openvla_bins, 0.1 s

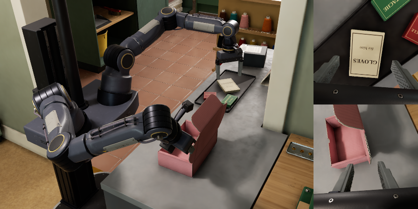R 83 124 1074, 36 37 86, 75 43 -50, 45. L 345 -142 1691, 7 89 46, -97 16 -16, 98. Base. Camera 888, -4 -84 -55

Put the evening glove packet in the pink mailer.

128 128 128 128 128 128 103 128 139 135 128 128 128 227 128 128 128
